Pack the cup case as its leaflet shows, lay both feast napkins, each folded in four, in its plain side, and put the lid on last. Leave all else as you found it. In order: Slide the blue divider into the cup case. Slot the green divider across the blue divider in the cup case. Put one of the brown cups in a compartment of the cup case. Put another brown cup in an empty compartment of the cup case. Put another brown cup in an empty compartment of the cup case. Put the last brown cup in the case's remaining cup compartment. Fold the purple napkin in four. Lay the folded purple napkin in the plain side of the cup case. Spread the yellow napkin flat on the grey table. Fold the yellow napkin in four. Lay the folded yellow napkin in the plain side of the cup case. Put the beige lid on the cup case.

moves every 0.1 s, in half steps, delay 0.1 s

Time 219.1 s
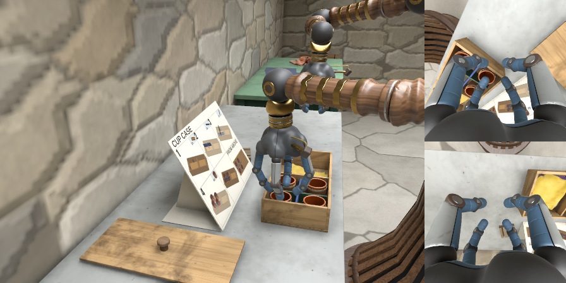C521 R593598594498600500413498450060t500460679i539500679m500540679r460500679e624525691 L541616459507600498465501406050t500535679i535500679m500465679r465500679e614537393

R502480581499500496500 L402496432497460505500e464494514
R502486550 L389496453497460505500e438494528
R502494524 L378496472497462505500e419496541
L375496487497466507500e411496550
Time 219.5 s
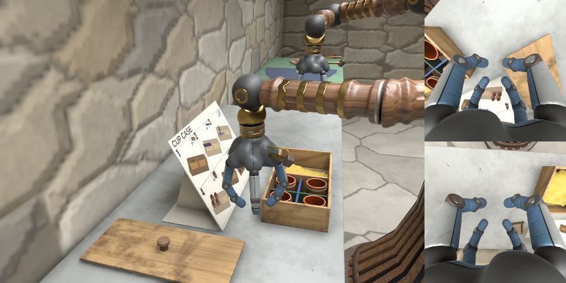C521 R594594609500600499413499450060t500460679i539500679m500540679r460500679e639520702 L519616445506600499496499400050t500535679i535500679m500465679r465500679e608536395

L375496493497468507500e408492557
R502498502 L376494495499466506500e407490565
L376494497499466506500e406488573
L378494499497468507500e404488584
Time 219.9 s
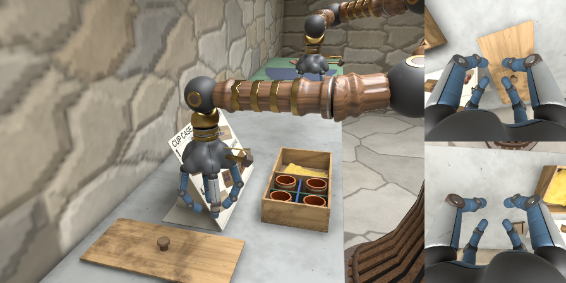C521 R593594609500600500413500450060t500460679i539500679m500540679r460500679e640519703 L494616442505600500518499402050t500535679i534500679m500465679r465500679e589534407

L387494499497470507500e410484587
L397494500497472507500e421486591
L421494500497480507500e438500583
L452496503499488504500e458504565
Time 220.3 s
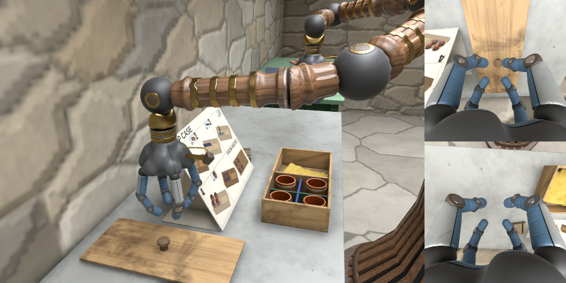C521 R593594609500600500413500450060t500460679i539500679m500540679r460500679e640519703 L467615440502600500543499410050t500535679i534500679m500465679r465500679e571531425

L476498504499494504500
hold
L503498504498500502500
hold
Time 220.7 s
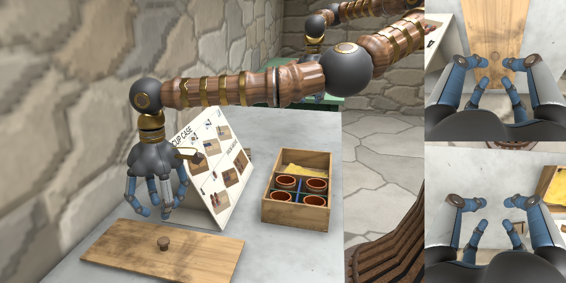C521 R594594609500600500413500450060t500460679i539500679m500540679r460500679e640519703 L462615440501600500546500411050t500535679i534500679m500465679r465500679e566531432

hold
hold
L503496504
R502500502
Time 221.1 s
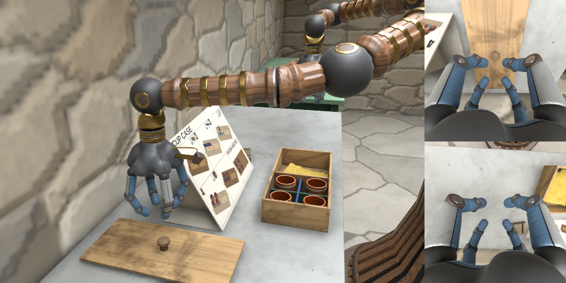C521 R593594609500600500413500450060t500460679i539500679m500540679r460500679e640519703 L462615440500600500546500411050t500535679i534500679m500465679r465500679e566531432

hold
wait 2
R502506502e496502499 L502504502e492506513
R502522502e496516499 L502518502e492522511
R502538502e496536499 L502536502e492538511
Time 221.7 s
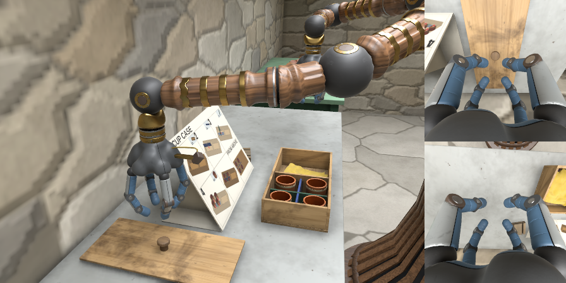C521 R593595609500600500413500450060t500460679i539500679m500540679r460500679e640519703 L462615440500600500546500411050t500535679i534500679m500465679r465500679e566532432

R502548502e498550498 L502546502e492546513
R502550502e500552498 L502550502e492546513
R504550501e498550498 L505548503e494546513
R504542501e498544498 L505540503e494544511
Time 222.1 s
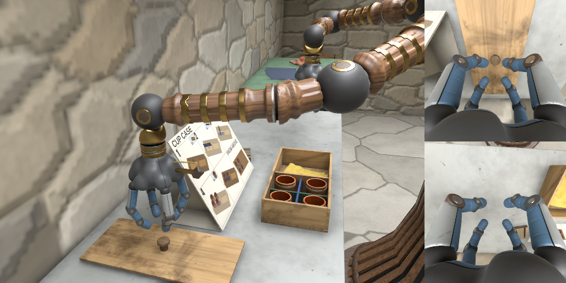C521 R593605609500600500413500450060t500460679i539500679m500540679r460500679e640529703 L461626440500600500546500411050t500535679i534500679m500465679r465500679e565541433

R502528502e496536499 L504526501e493536507
R502512502 Le493520507
hold
hold
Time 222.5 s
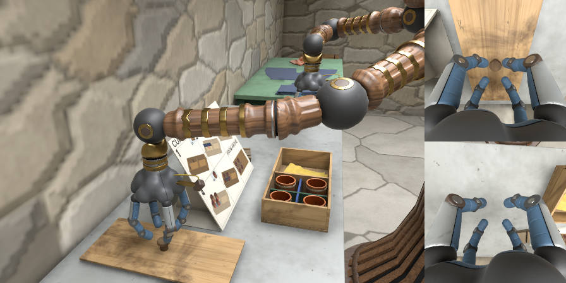C521 R593612609500600500413500450060t500460679i539500679m500540679r460500679e640536703 L462633440500600500546500411050t500535679i534500679m500465679r465500679e566549432

hold
hold
L502510502
L504522501
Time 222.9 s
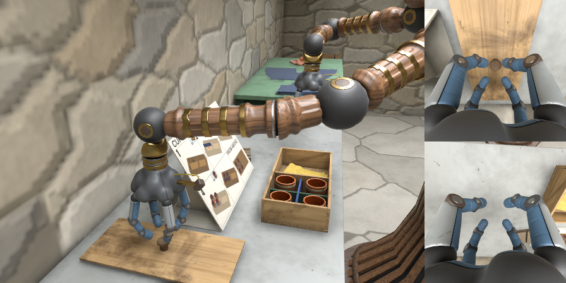C521 R593612609500600500413500450060t500460679i539500679m500540679r460500679e640536703 L462632440500600500546500411050t500535679i534500679m500465679r465500679e566549432

L504536501
L502542502
L504536501
L504524501
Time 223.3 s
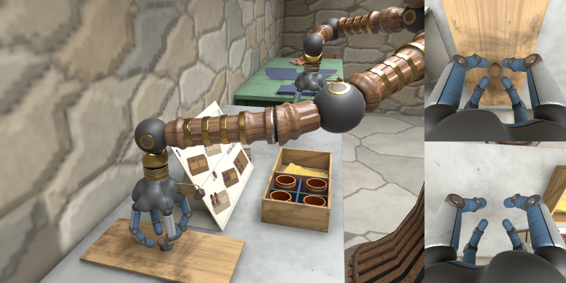C521 R593612609500600500413500450060t500460679i539500679m500540679r460500679e640536703 L462640440501600500546500411050t500535679i534500679m500465679r465500679e565552435

L504512501
hold
hold
Lt500495500i496500500m500505500r504500500
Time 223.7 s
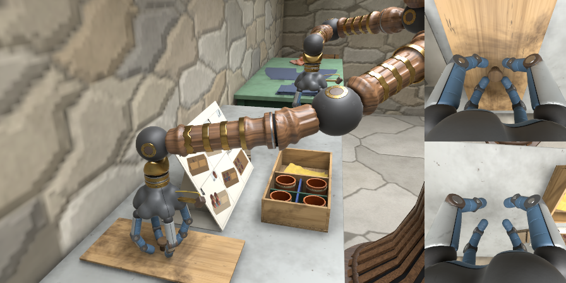C521 R593612609500600500413500450060t500460679i539500679m500540679r460500679e640536703 L462644440500600500546500411050t500535679i534500679m500465679r465500679e565554437

hold
Lt500495500i496500500r504500500
Lt500495500i495500500m500505500r505500500
Lt500495500m500505500
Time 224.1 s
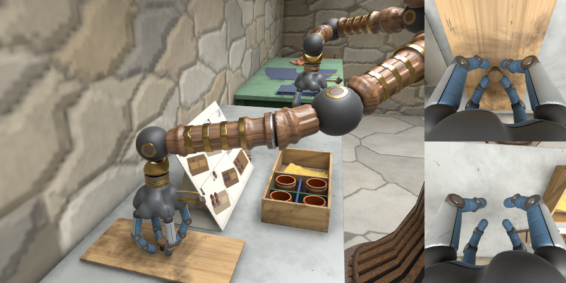C521 R593612609500600500413500450060t500460679i539500679m500540679r460500679e640536703 L462644440500600500546500411040t500529679i531500679m500470679r469500679e565554437

Lt500495500i495500500m500505500r505500500
Lt500495500i495500500m500505500r505500500
Lt500495500i495500500m500505500r505500500
Lt500495500i495500500m500505500r505500500
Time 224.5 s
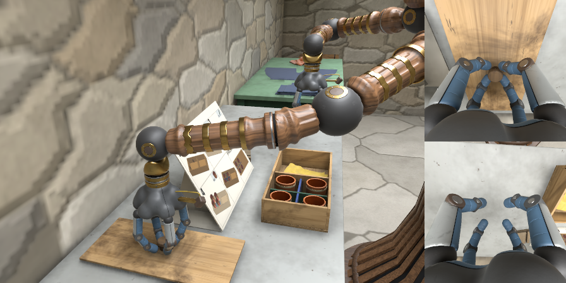C521 R593612609500600500413500450060t500460679i539500679m500540679r460500679e640536703 L462644440500600500546500411028t500523679i525500679m500475679r475500679e565554436

Lt500497500i495500500m500505500r505500500
L502498502t500501500i495500500m500505500r505500500
Li495500500m500501500r505500500
Lt500497499i498500499m500502499r502500499
